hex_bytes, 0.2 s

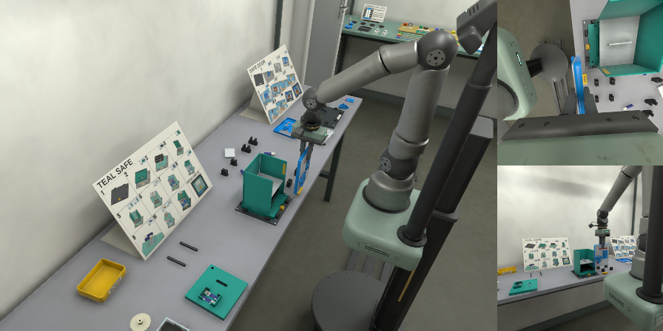R 225 770 1068, 0 100 1, -89 0 46, 13. Camera 989, 2 61 79, 100 -3 0

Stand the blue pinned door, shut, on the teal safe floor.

A0F8A6867800800800FFF
